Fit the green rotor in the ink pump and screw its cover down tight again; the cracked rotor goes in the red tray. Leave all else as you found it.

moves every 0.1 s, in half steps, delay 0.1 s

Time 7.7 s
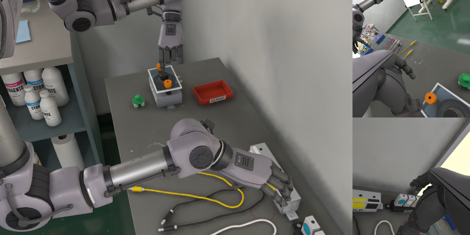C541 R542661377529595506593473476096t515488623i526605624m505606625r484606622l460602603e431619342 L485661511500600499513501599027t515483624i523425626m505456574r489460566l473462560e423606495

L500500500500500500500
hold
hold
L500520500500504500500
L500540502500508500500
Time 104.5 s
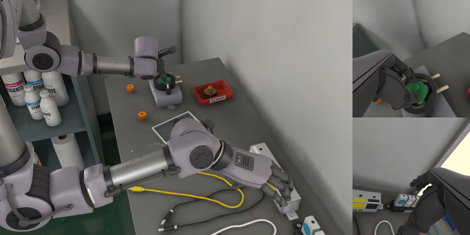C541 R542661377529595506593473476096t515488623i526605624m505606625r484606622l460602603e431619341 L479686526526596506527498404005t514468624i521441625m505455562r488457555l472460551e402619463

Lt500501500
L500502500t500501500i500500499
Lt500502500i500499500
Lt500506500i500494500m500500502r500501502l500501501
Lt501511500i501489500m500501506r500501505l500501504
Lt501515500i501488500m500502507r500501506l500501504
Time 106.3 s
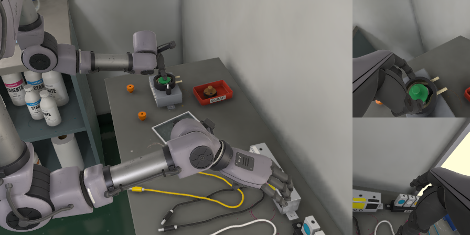C541 R542661377529595506593473476096t515488623i526605624m505606625r484606622l460602603e431619341 L480679525526596504521498402028t515484624i523424625m505457574r489460566l473462559e399619463

L516490439500568498500
L520498435500572496500
L518502435500572496500
L518502435498572496500
L520500435498572496500
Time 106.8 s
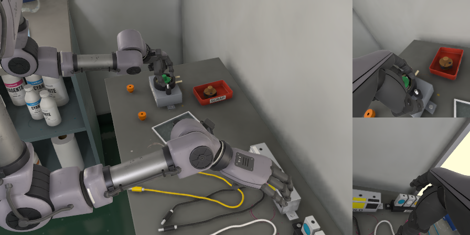C541 R542661377529595506593473476096t515488623i526605624m505606625r484606622l460602603e431619341 L483676510526596490468499405028t515484624i523424625m505457574r489460566l473462559e388618457

L522500435498574496500
L522500435496572496500
L520504435496570498500
L520512439496566498500
L516524457496548498500
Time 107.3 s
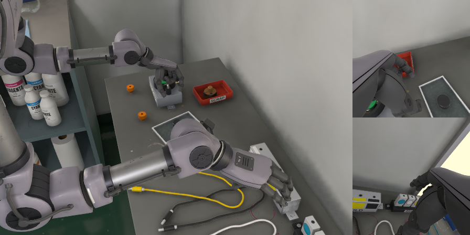C541 R542661377529595506593473476096t515488623i526605624m505606625r484606622l460602603e431619342 L489677490515595473413500451028t515484624i523424625m505457574r489460566l473462559e387617458

L507536482498524500500
L500532496498506500500
hold
hold
hold
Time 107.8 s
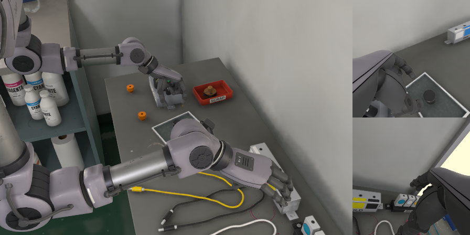C541 R542661377529595506593473476096t515488623i526605624m505606625r484606622l460602603e431619342 L490683484510595469404500471028t515484624i523424625m505457574r489460566l473462559e390618461

L500516494
L502532490
L505542484
L505546484
L505550482500498500500
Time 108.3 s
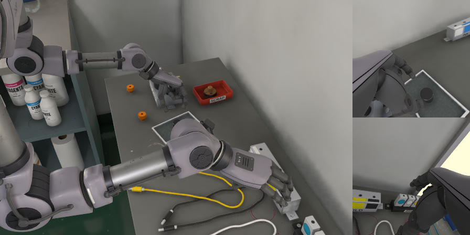C541 R542661377529595506593473476096t515488623i526605624m505606625r484606622l460602603e431619341 L491687483510595469404500471028t515484624i523424625m505457574r489460566l473462559e393618459

L505550484
L502542486
L502530490
L500516494
hold
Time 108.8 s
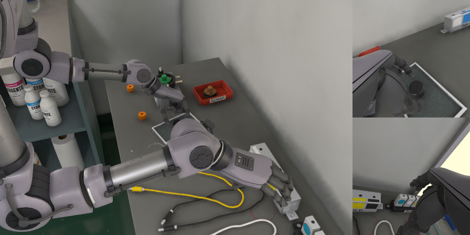C541 R542661377529595506593473476096t515488623i526605624m505606625r484606622l460602603e431619342 L492700478510595469405500470028t515484624i523424625m505457574r489460566l473462559e398619456

L500500500
hold
Lt500499500
Lt500495500i500504500
hold
Li500504500
Lt500497500i500503500
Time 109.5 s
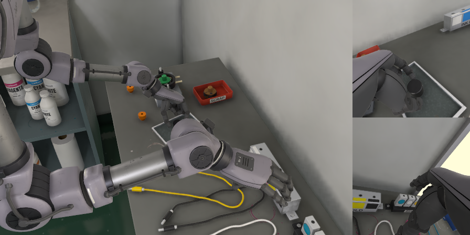C541 R542661377529595506593473476096t515488623i526605624m505606625r484606622l460602603e431619341 L492701478510595469405500470023t515480624i523427625m505457574r489460566l473462559e398619456

Lt500497500i500504500
Lt500497500
Lt500497500i500503500
Lt500497500i500503500
Lt499497500i500499500
Lt500499500i500501500
Lt500494499i499507499m500500499r500500499l500500499
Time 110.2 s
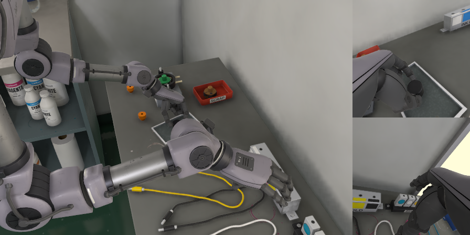C541 R542661377529595506593473476096t515488623i526605624m505606625r484606622l460602603e431619341 L492701478510595469405500470017t515476624i522432625m505457574r489460566l473462559e398619456

Lt501489498i499513497m500500497r500500497l500500497
Lt501487497i499513496
L500498500t502485497i499514496m500500497r500500497
L500480500m500500497r500500497l500500498
L500458500m500500497l500500498
